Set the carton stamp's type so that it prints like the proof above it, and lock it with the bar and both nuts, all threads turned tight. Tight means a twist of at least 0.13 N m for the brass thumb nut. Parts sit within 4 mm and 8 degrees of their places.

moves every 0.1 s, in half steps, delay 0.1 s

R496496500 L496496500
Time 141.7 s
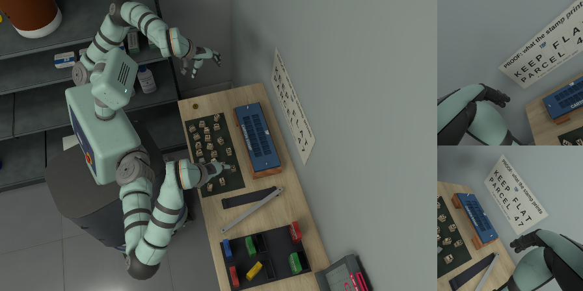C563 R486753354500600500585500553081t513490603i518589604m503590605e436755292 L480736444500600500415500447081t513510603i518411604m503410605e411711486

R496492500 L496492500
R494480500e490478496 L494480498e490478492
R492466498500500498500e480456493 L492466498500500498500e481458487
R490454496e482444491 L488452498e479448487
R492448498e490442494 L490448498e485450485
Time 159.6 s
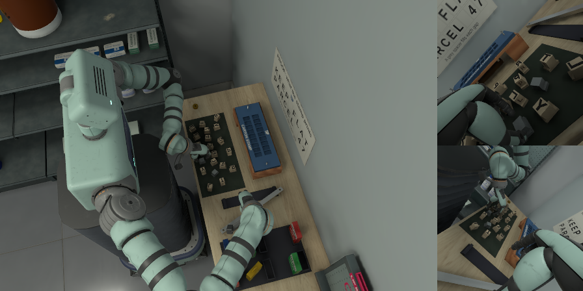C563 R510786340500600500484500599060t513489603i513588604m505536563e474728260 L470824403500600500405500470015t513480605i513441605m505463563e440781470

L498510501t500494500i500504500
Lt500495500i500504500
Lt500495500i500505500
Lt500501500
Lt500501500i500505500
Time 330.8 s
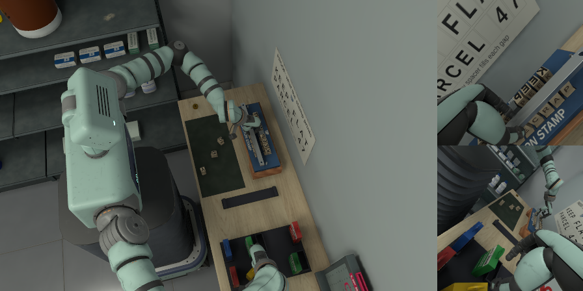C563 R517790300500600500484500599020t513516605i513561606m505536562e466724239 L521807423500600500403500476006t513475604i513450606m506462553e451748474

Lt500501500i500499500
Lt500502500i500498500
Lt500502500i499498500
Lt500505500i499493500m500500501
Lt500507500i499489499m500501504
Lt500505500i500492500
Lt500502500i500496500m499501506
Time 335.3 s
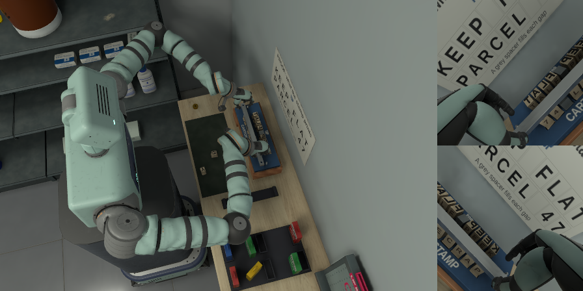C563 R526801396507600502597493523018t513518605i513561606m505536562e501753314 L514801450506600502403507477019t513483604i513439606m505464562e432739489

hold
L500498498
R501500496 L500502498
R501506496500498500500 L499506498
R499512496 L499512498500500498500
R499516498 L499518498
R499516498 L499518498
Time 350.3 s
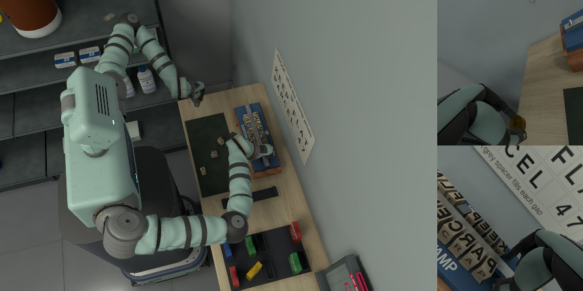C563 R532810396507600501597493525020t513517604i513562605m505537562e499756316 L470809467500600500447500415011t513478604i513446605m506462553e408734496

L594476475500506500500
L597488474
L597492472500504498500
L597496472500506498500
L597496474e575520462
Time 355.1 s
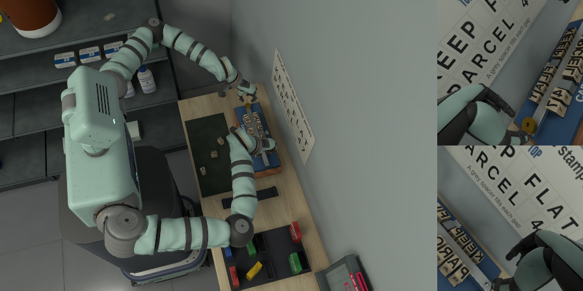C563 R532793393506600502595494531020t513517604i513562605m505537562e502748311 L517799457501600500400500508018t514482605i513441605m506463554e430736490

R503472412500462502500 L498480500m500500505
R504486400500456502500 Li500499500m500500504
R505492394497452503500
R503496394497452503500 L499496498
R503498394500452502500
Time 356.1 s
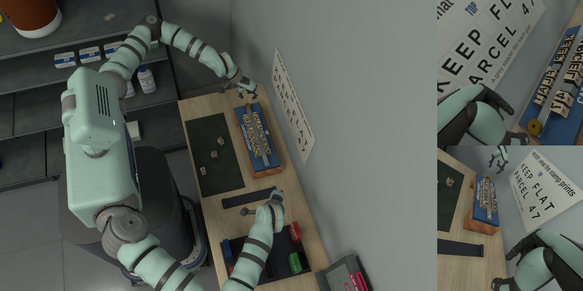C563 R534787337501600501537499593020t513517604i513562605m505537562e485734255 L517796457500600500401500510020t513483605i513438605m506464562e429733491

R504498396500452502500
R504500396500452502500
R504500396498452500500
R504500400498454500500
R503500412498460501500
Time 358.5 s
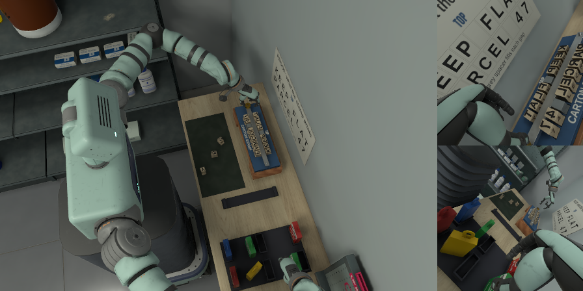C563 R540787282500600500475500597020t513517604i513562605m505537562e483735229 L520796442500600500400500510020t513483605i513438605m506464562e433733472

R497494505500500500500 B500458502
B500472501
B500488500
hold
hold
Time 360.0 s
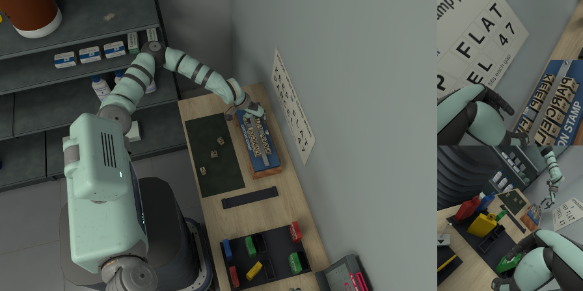C563 R546791268500600500472500596020t513517604i513562605m505537562e490738220 L523796430500600500400500509020t513483605i513438605m506464562e433732460

R529574507498482500500 L483498568
R534582511499478498500 L483498566
R535578509499480498500 L487498550
R527564507499484498500 L492498531
R517544504499488498500 L494496515500500500500
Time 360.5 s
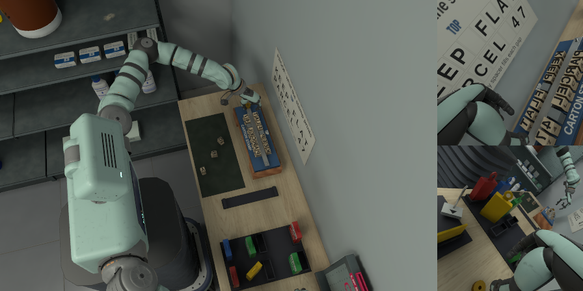C563 R555812269499600500456499590024t513514605i513565605m505537562e500752238 L520796446500600500401500510020t513483605i513438605m506464562e427730462

R510526502499492498500
R502510500
hold
R498496500500500500500
hold
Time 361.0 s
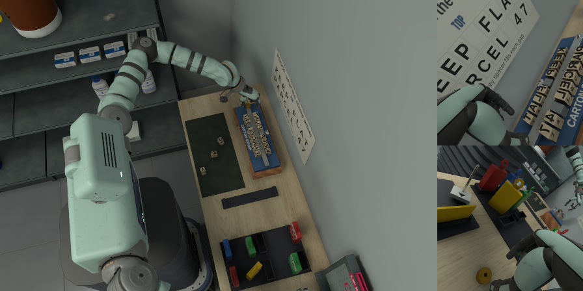C563 R557817270500600500451500587024t513514605i513565605m505537562e502754243 L519796447500600500401500510020t513483605i513438605m506464562e427730462

hold
R497498497
R495500495
R493506494
R493512494
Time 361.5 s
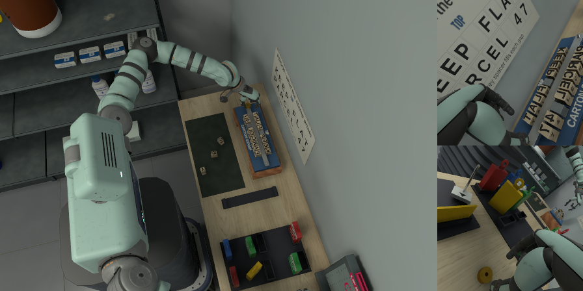C563 R557818269500600500451500587024t513514605i513565605m505537562e502754243 L519796447500600500401500510020t513483605i513438605m506464562e427730462

R495522497
R498530500 L498498500
R498532501
R496526499
R496518499
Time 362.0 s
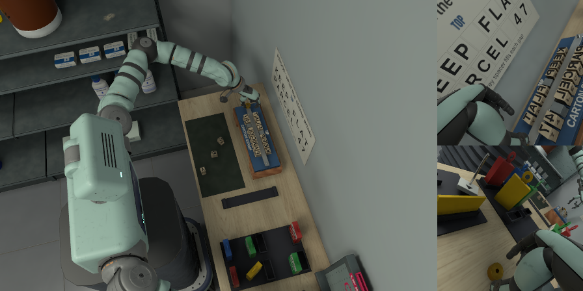C563 R556826269500600500451500587024t513514605i513565605m505537562e503758248 L519796447500600500401500510020t513483605i513438605m506464562e427730462

R496510499
hold
hold
hold
Rt500504499i499498500
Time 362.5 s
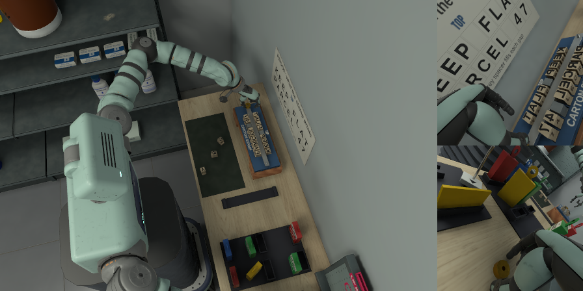C563 R556828269500600500451500587024t513514605i513565605m505537562e503758250 L519796447500600500401500510020t513483605i513438605m506464562e427730462

Rt500507500i499495500
Rt500506500
Rt500505500i500495500
Rt500505500i500494500
Ri500495500
Rt500505500i500494500
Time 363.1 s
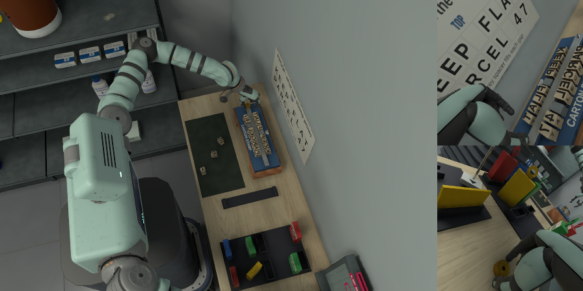C563 R556828269500600500451500587016t513520605i512560606m505537562e503758250 L519796447500600500401500510020t513483605i513438605m506464562e427730462

Rt500505500i501493500
Rt500505500i501493500
Rt500506500i501492500
Rt500504499i501494499
Rt500508497i501490497m500500498
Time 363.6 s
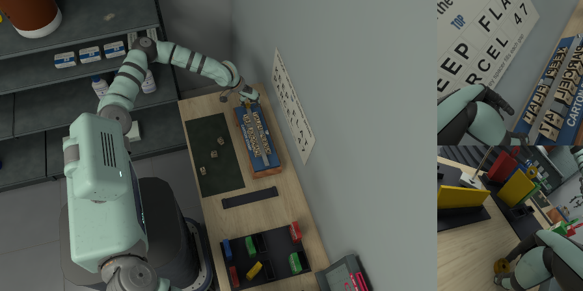C563 R556827269500600500451500587010t513524605i512557607m505537562e503758250 L519796447500600500401500510020t513483605i513438605m506464562e427730462

Rt501511496i502486495m500500497
hold
Rt501512497i502486496m500500497
Ri502487497m500500497
hold
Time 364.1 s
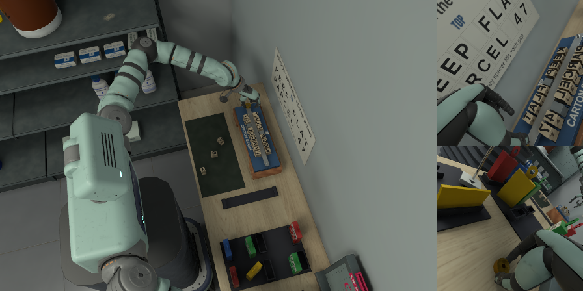C563 R556828269500600500451500587009t513525605i512555605m505537558e503759250 L519796447500600500401500510020t513483605i513438605m506464562e427730462

hold
Rm500500497
hold
R496492499
R496482499i502487496m500500498
R498462500t501511497i502489497m500501498
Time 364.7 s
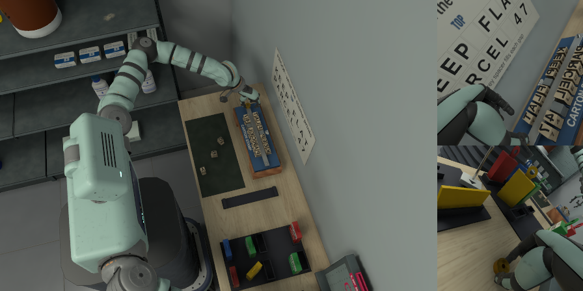C563 R556827269500600500451500587009t513525605i512555606m505537555e502758248 L519796447500600500401500510020t513483605i513438605m506464562e427730462

R498444500t501507498i501492498
R496430499t501506498i501494498m500500501
R494422499
R496418499t500508498i501493498m500500502
R498418500t500509498i501492498
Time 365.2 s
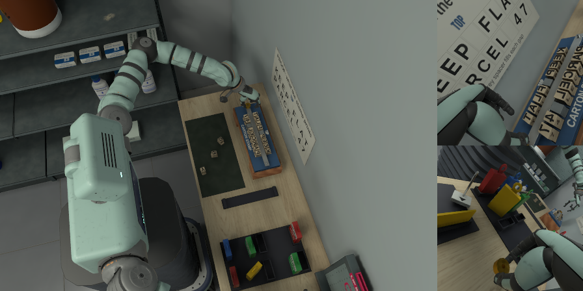C563 R556810269500600499451501587010t513524604i512556605m505537554e501750237 L519796447500600500401500510020t513483605i513438605m506464562e427730462

R498426501t500510498i501491498
R495438503t501511498i502489498m500500499
R490456514500504500500t501509498i502490498
R484472529500508500500t500506499i501493499
R477484552502514500500i501493498m500500501
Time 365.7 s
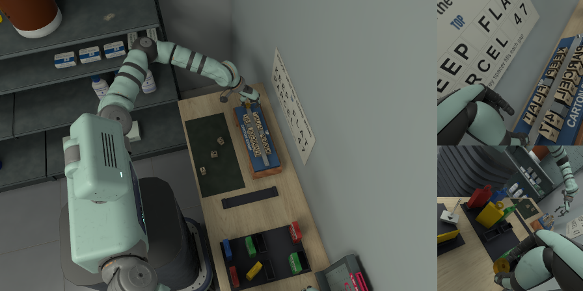C563 R555794271501600499453501588009t513525605i513556606m505537554e499743232 L519796447500600500401500510020t513483605i513438605m506464562e427730462

R470492571502520500500
R463498583500522500500t501507498i501492498
R460498593502524500500t501509498i501492498
R457498597502526500500t501510497i501491498
R457500597502526500500t501511497i501489497m500500499
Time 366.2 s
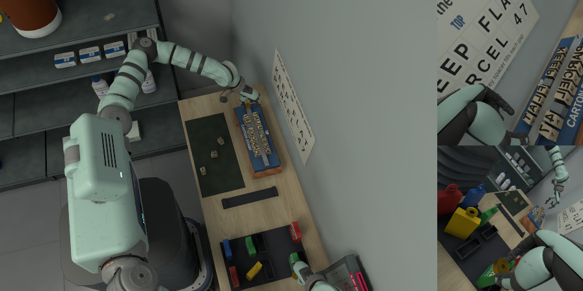C563 R548793290500600499469501595010t513524605i513556606m505537555e497745230 L519796447500600500401500510020t513483605i513438605m506464562e427730462

R459498597502526500500t501512497i501488497m500500498
R459498597502526500500t501512496i502487496
R457498597502526500500
R457498597502526499500
R460498595500524498500t501512497
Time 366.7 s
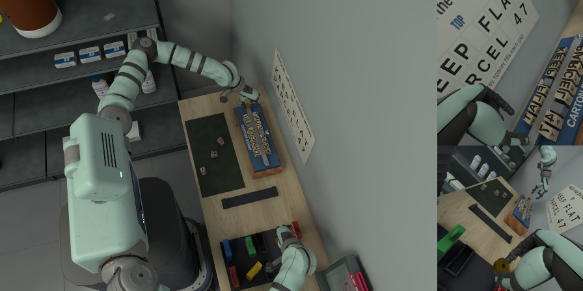C563 R536793319500600499496501600009t513525604i512555605m506537553e501747236 L519796447500600500401500510020t513483605i513438605m506464562e427730462

R460498595500524500500
R458498595502526500500
R458500593502526499500
R463506583502522499500
R468510568502518500500
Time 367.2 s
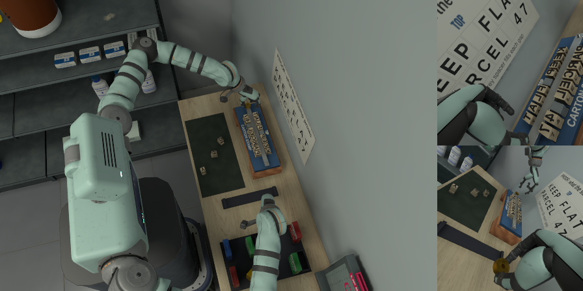C563 R525794346500600499519500598009t513524605i513555605m506537553e507749253 L519796447500600500401500510020t513483605i513438605m506464562e427730462

R478506546500512500500
R487502528500508500500
R493500511t501509498i501492498
Rt501506499i501495499
Rt501507498m500500502
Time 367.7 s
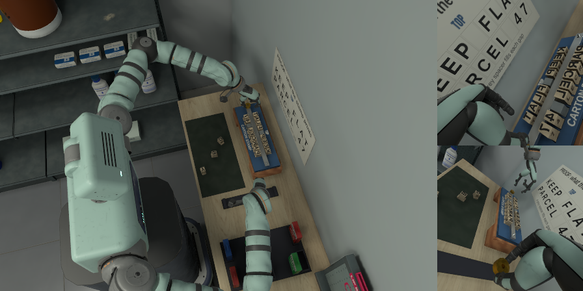C563 R521796355500600499527501596009t513524605i512555605m506537553e508751260 L519796447500600500401500510020t513483605i513438605m506464562e427730462

Rt500507498i501494499
Rm500500502
hold
hold
R499496496
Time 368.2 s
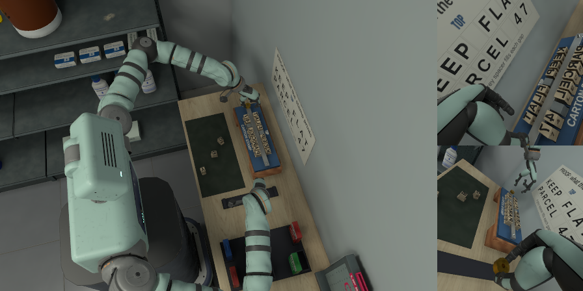C563 R521796355500600500527501596009t513525605i513556606m506537555e508751260 L519796447500600500401500510020t513483605i513438605m506464562e427730462

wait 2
R499498498
hold
B500504500
B500515500
B500531500
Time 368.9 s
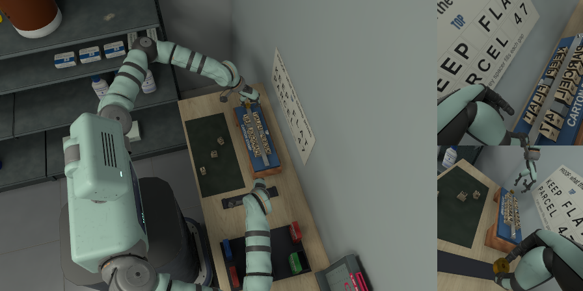C563 R521796356500600500527500596009t513525605i513556606m506537555e508751262 L519796448500600500401500510020t513483605i513438605m506464562e426730465

B500544500
B500551500
B500551500
B500544500
B500532500
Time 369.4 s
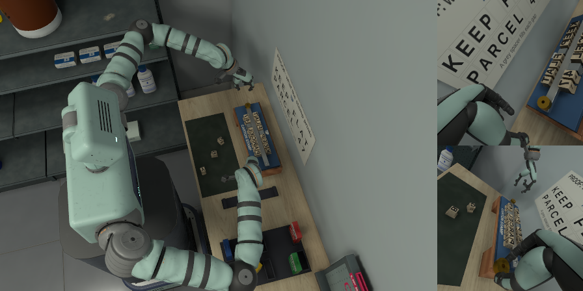C563 R515796382500600499527501596009t513525605i513556606m506537555e502751287 L512797474500600499401501510020t513483605i513438605m506464562e420730489

B500516500
hold
hold
hold
hold
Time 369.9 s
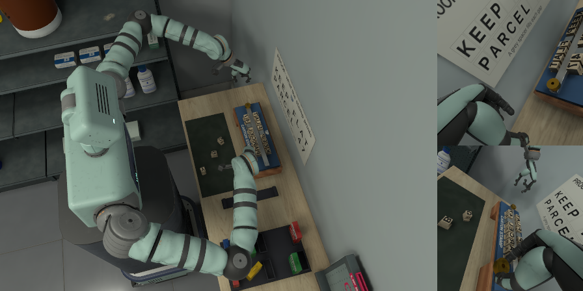C563 R514796385500600500527500596009t513525605i513556606m506537555e500751290 L512796477500600500401500511020t513483605i513438605m506464562e419730493

hold
hold
hold
hold
R507496496500498500500 L502496482500496500500
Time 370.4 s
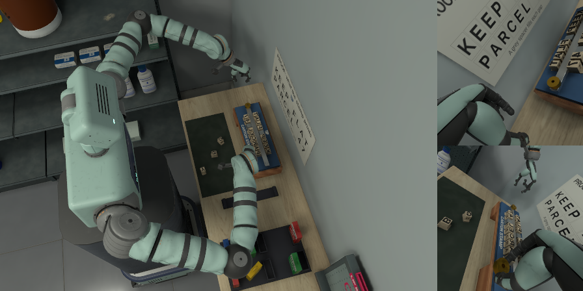C563 R513796386500600499527501596009t513525605i513556606m506537555e501751291 L511796479500600500401500510020t513483605i513438605m506464562e419730493

R516496502500496500500 L505498470500488500500
R532500510500492500500 L510504451500478500500
R549504512502488499500 L515510432500470500500i500499500
R559510513502484499500i501492498m500500501 L520518420502468500500
R561520511500484500500t500508498i501491497 L520520420500468500500
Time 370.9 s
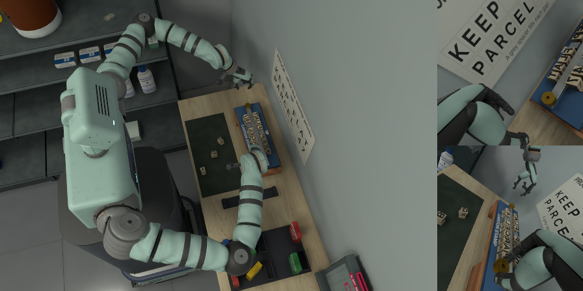C563 R522797389500600500520500598009t513525605i513556606m506537555e501752296 L514799466500600500400500492020t513483605i513438605m506464562e427735491

R551526509500488500500i501490497m500500499 L513514439500474500500
R535528507500490498500t501510497i502489497 L505506462500484500500
R516520504t501511497i502488497m500500498 L500500484
R504510501t501512497i502487497 L498496493500498498500
Rt501511497i501489497m500501498
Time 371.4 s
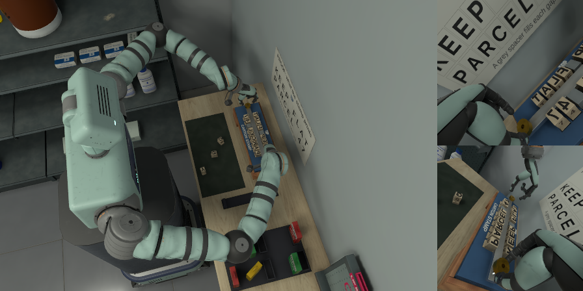C563 R533804391500600500511500599009t513525604i513555605m506537554e501755302 L517802455500600500403500476021t513484605i513437605m506464562e433739488

R499498498t501507498i501493498m500501499 L498496500500500500500
R499498498t501506499m500500501
Rt500506499i501494499m500499502
Rm500499502
Rm500500502
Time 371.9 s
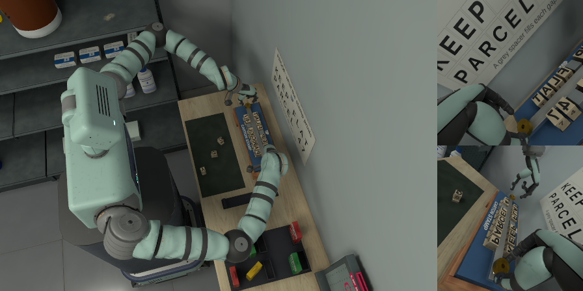C563 R533805391500600500511500599010t513524605i513556606m506537554e501755302 L517802455500600500403500476021t513484605i513437605m506464562e433739488

hold
R496494499
hold
hold
hold
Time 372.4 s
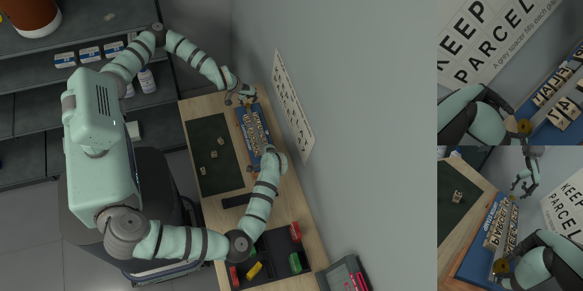C563 R533804391500600500511500599010t513524605i513556606m506537556e501755302 L517802455500600500403500476021t513484605i513437605m506464562e433739488

R500498498
R503498497
R503498497
R503500497
R501506496
R499508498
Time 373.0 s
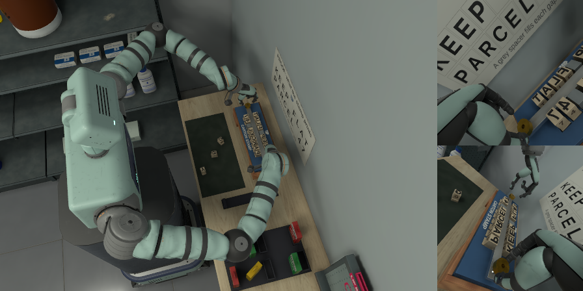C563 R534805391500600500511500599010t513524605i513556606m506537556e501755303 L517802455500600500403500476021t513484605i513437605m506464562e433739488

R499508498
R499508498
R497506497t501507498i501492498
R497506497t501508498i501491498 L499498498
R498502500502508500500t502508498i501493498m500500499
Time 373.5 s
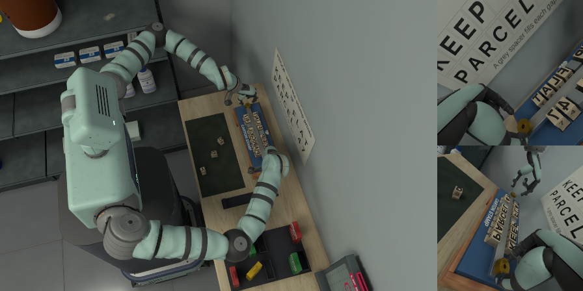C563 R534808391500600500511500599010t512524605i513555606m506537556e500757303 L517802455500600500403500476021t513484605i513437605m506464562e433739488

R498498500502522500500t502509498i501492498
R497498497500540500500t502510498i501492498
R497498497500558500500t502512497i501491497m500500499
R494500499500568500500t502512497i501490497m500500498
R494500499500574500500t503513497i502489497
